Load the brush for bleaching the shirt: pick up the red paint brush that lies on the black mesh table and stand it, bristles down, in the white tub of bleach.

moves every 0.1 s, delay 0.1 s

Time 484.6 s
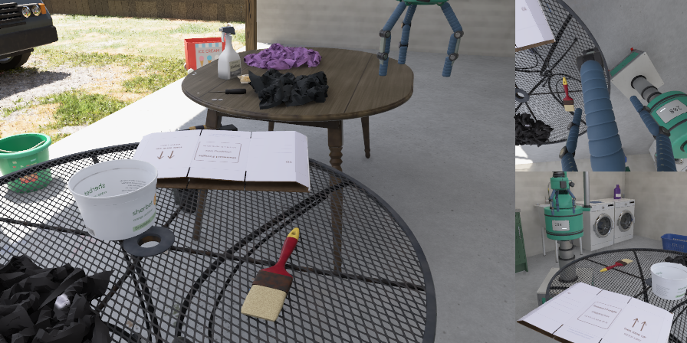C527 R579551469500600500590500544128e643403387

hold
R495506498500502500500
R487516494500505500500
R477527489500508500500
R471535485500511500500
R468539484500512501500
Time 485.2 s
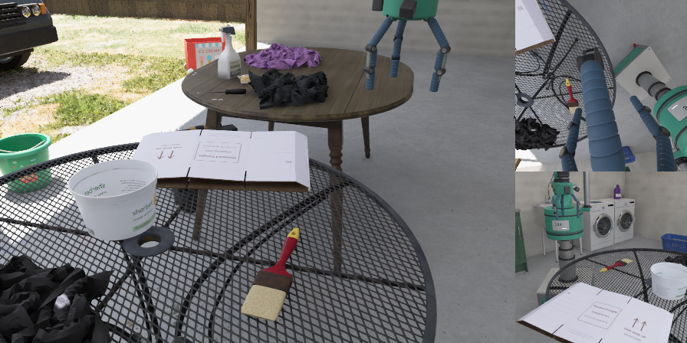C527 R570562465501600500594499533128e635407390

R467541484500512501460
R467540484501513501460
R467540484501513501461
R467540484500512501500
R467540484500512501500
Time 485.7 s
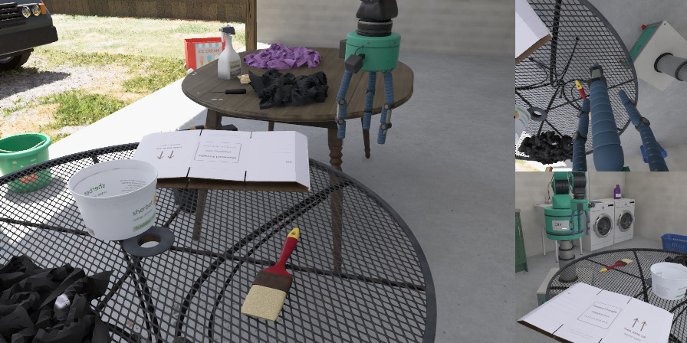C527 R552584456501600500600499510079e618419396

R467541484500512502500
R469541484500512502500
R469541485501513502500
R468541485501513501500
R468541485500512501500
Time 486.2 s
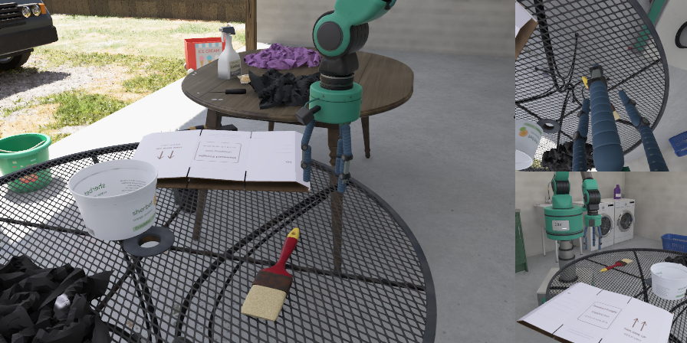C527 R535607447501600501599500486079e601435399

R469542486500512502500
R473540487500511502500
R478535489500509501500
R484528493500506501500
R490520496
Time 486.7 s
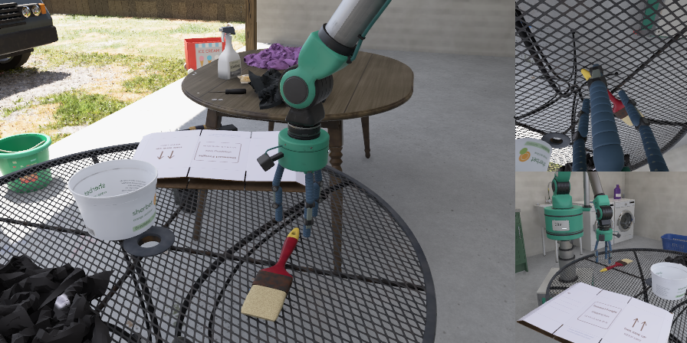C527 R521627441500600500595500468079e587451400

R495511498
hold
hold
hold
R500502500
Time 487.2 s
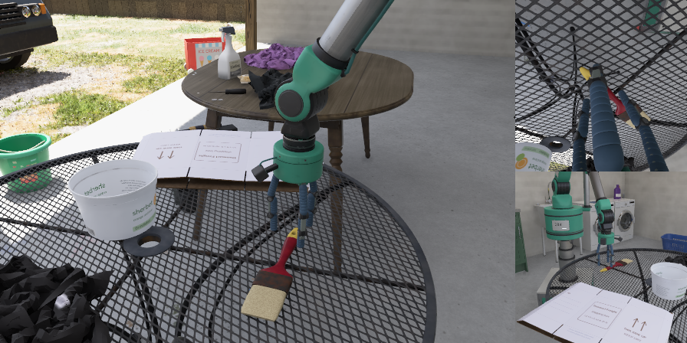C527 R520630441499600500595501468079e585454400

R500510501
R500519501501500500460
R500519500501500500460
R499512500500500500460
hold
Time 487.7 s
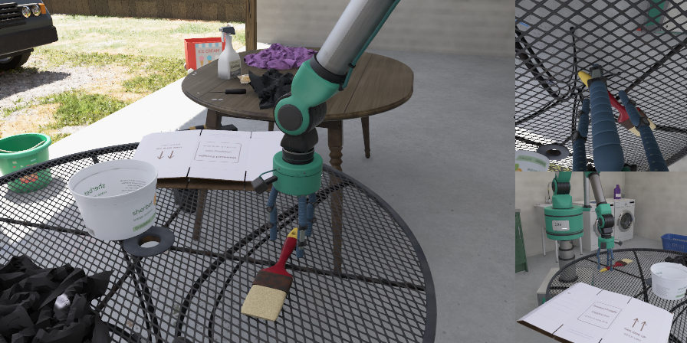C527 R520637441500600501595501468079e583459402

hold
R501499500500500501460
R501500500500500501460
R500500500500500500490
R500500500500500500490
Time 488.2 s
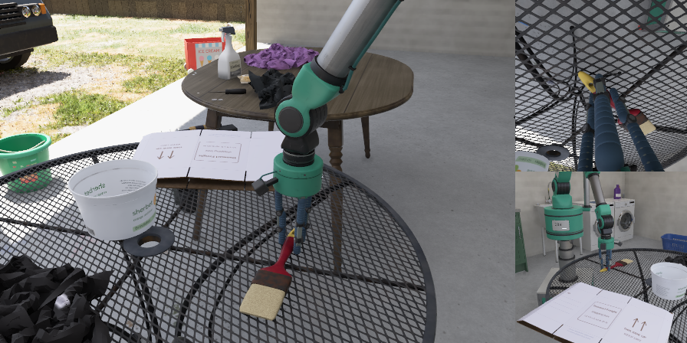C527 R520638441499600501595501468037e583459402

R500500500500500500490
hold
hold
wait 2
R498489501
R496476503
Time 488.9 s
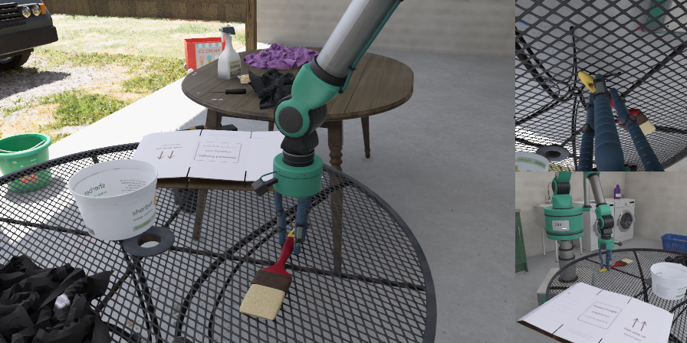C527 R520636441499600501595501468037e583458401

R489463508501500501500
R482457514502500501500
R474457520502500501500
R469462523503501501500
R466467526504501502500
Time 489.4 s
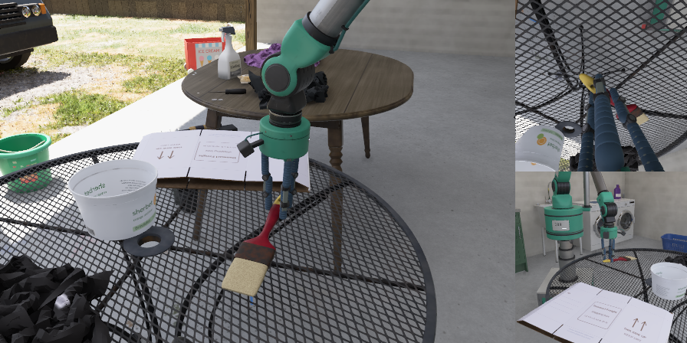C527 R508615450497600505594504467028e586449400

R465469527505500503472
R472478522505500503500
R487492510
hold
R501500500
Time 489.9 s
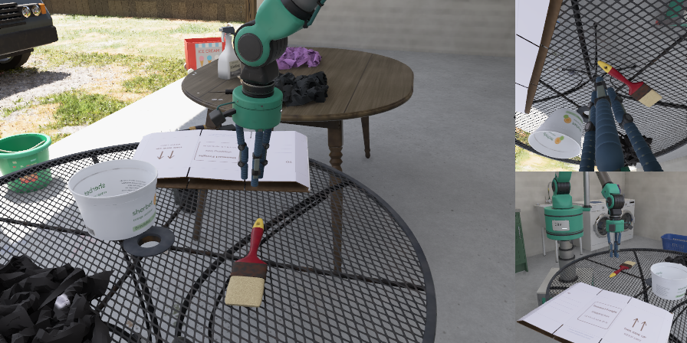C527 R497606458494599511594509468007e584449400

R500499500500500500500
R500500500500500500540
R502509496499498499540
R505519492497494498540
R506531488496491497540
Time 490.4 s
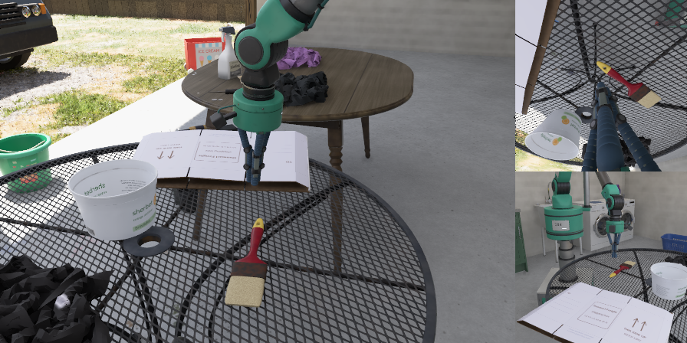C527 R498610456495600508596507471018e583451401

R507538487496489496540
R506538487495489497537
R505532491496491498500
R504524495497495499500
R501517497499498499500
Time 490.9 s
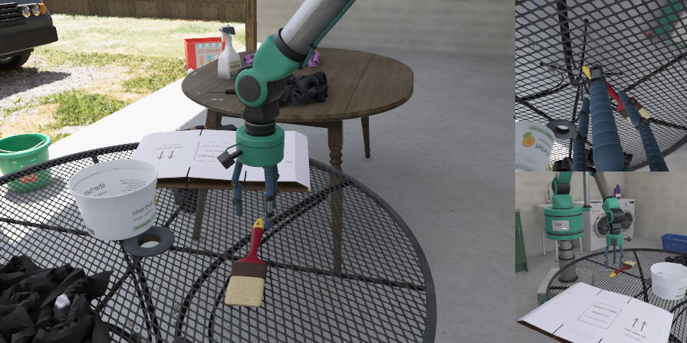C527 R501629451500600500599500488078e577463404

R500508500
hold
R501500500
hold
hold
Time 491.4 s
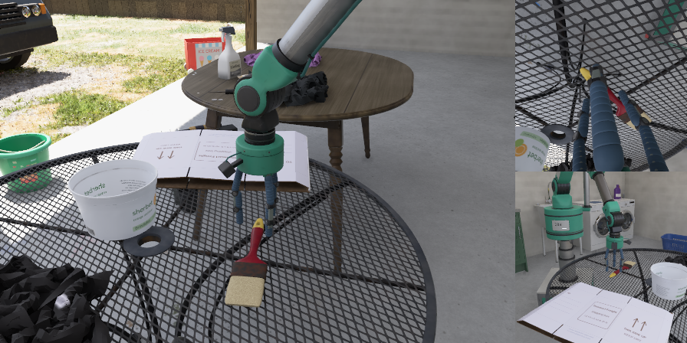C527 R501631451500600501599500488078e577465404

R500508500
R500518500500499500460
R500519500500499500460
R499512500500500500460
R500505500
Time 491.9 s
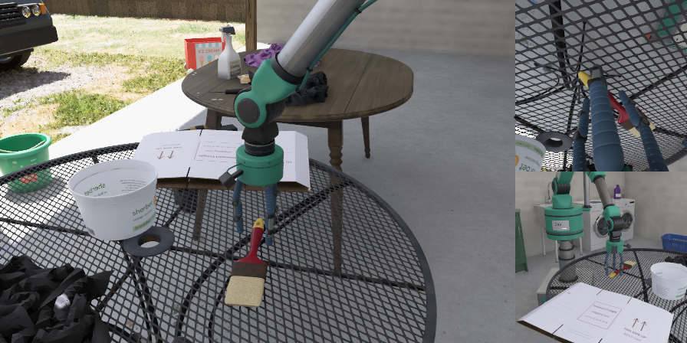C527 R501638451501600500599499489075e575470405

R500502500500500500460
R502500500500500500460
R500500500500500500490
R500500500500500500490
R500500500500500500490
hold
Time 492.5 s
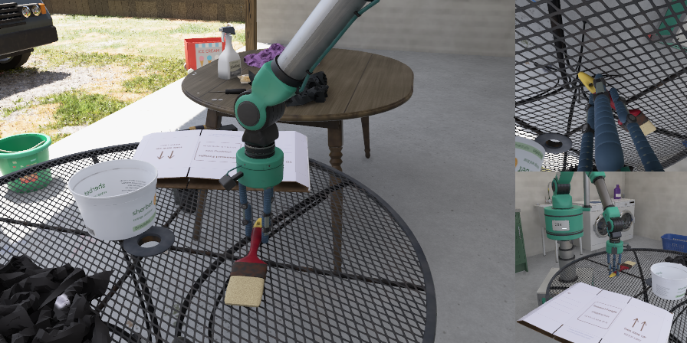C527 R501638451500600500599500489037e575470406

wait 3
R499491501
R497480502
R490465507500500501500
R485459512501500501500
R482463514501500501500
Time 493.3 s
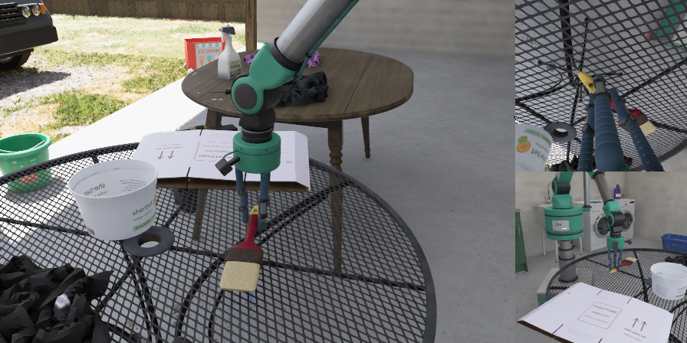C527 R497625454499600502599501489037e577463404

R484473512501500502500
R490487507
hold
R500500500
hold
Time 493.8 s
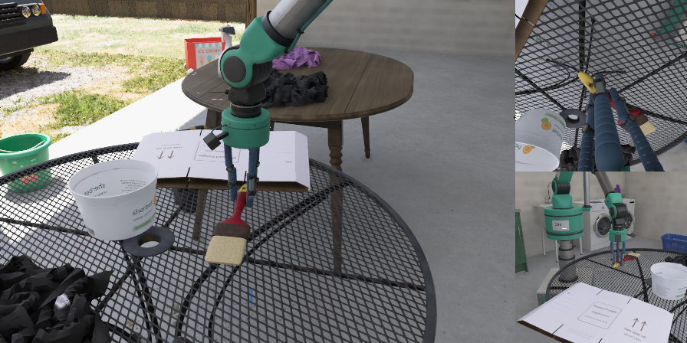C527 R493618457498600503599503489037e577461404

hold
hold
R492491506501500501500
R482482513502499502500
R473475520502499503500
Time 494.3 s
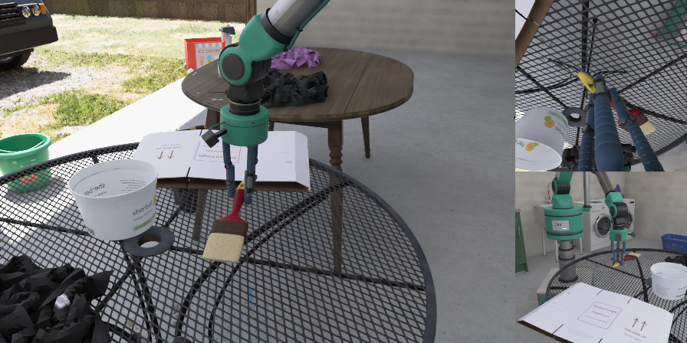C527 R489614460496600505599504490037e577460405

R469473524503499504500
R465472527505499506500
R464474527505499506500
R463476528506499506500
R463478528506499507500
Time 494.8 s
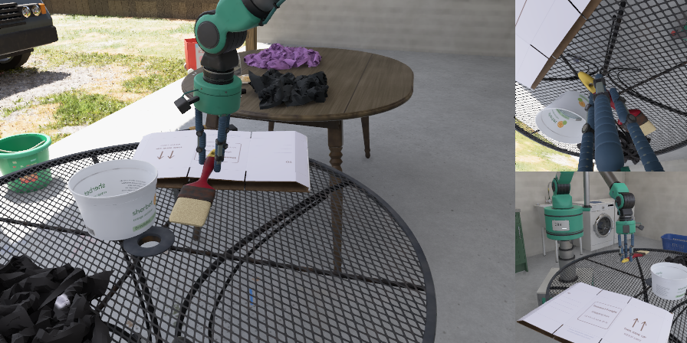C527 R470600475488598512599513492037e574464407

R462478529507498508500
R462479529507498508500
R461480529507498509500
R461480530508498509500
R461481530508498509500
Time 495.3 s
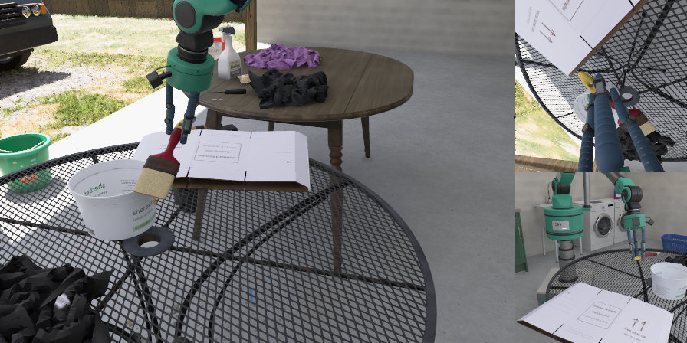C527 R449589491474593524596528498037e569472410

R461481529508498510500
R460482530509498511500
R462482530509498510500
R467485525508498509500
R475488519506499508500
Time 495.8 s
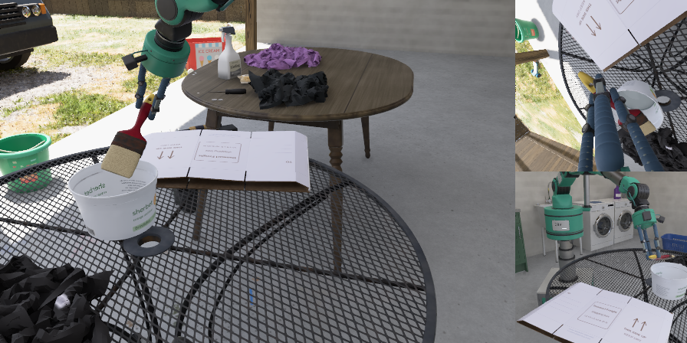C527 R429580506458583536590542507037e565486414

R486492511
hold
hold
hold
R499510494504500499500
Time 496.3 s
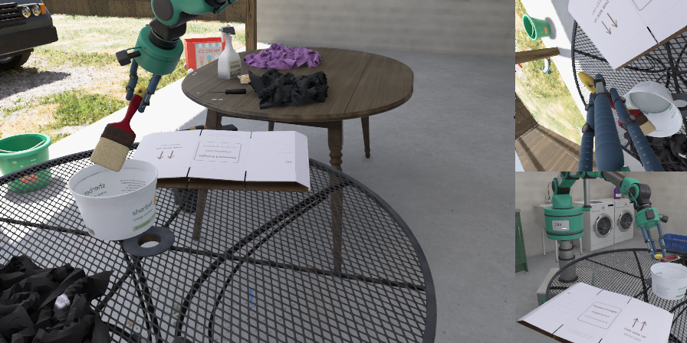C527 R425578509455581538588546508037e564489414

R498520487508500499500
R497529480512500498500
R496531478514500498500
R496531477512499498500
R497526480510500498500
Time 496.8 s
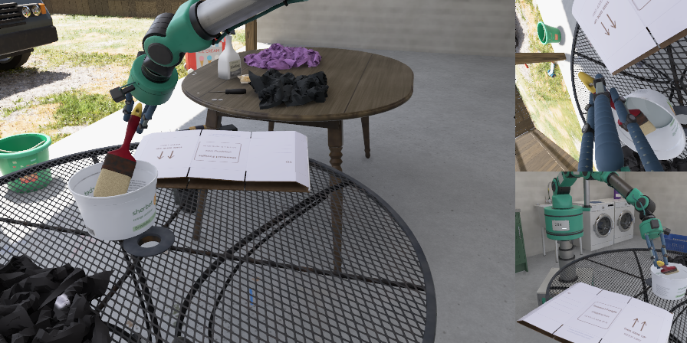C527 R423593499457573554590540518037e561493404

R498519486507500499500
R498516491503500499500
R500512495
R500507496
hold
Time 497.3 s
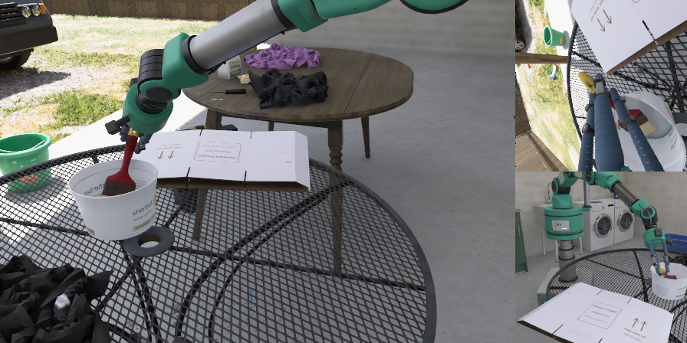C527 R422601495458570559591537520037e559499400

R501501500
hold
hold
R500500500500500500518
hold
hold
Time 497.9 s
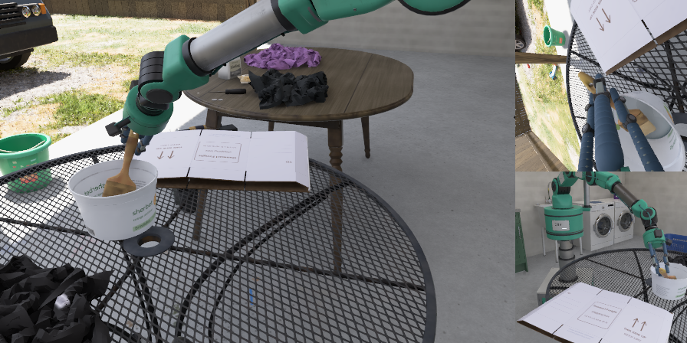C527 R423601495458570559591537520037e559500400

hold
hold
hold
R501498499500500500505
R503494495
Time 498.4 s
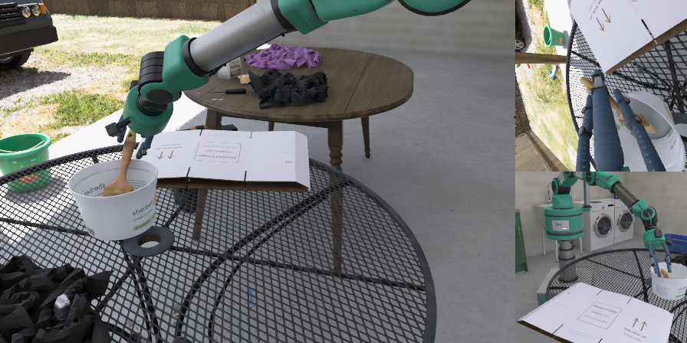C527 R423601495458570559591537520058e559499400

R506488490500500500520
R511481484
R515474479500500500539
R519468475
R521466472500500499537
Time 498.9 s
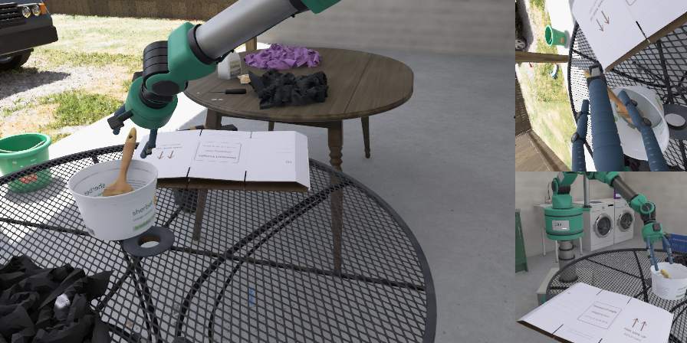C527 R428591487458569559590538521103e565483394

R519469474
R515475479
R510484486
R507490491
R503495496
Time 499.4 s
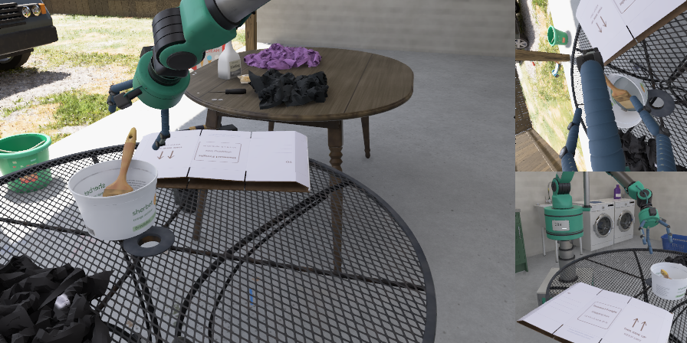C527 R436578475458569559590537521128e573469387

hold
hold
hold
hold
hold
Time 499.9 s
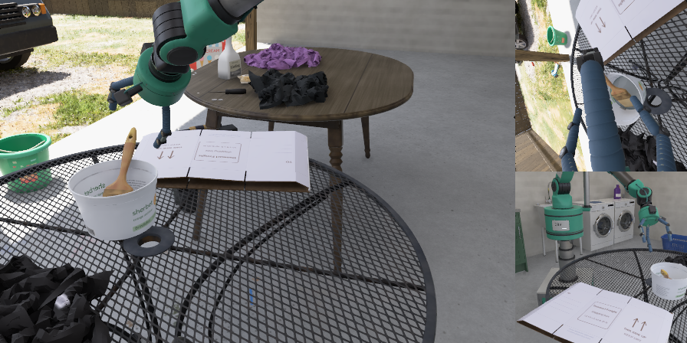C527 R437578475458569559591537520128e573468387

hold
hold
hold
hold
hold
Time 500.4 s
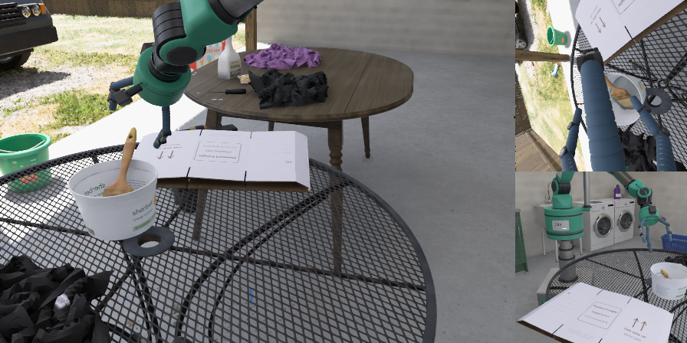C527 R437578475458570559591537520128e572468387

hold
hold
hold
hold
hold
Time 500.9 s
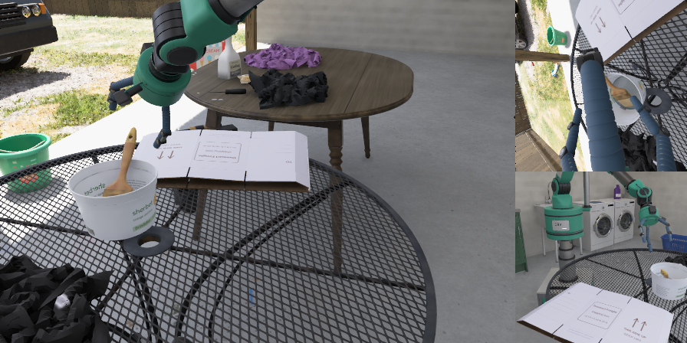C527 R437578475458570559591537520128e572468387

done
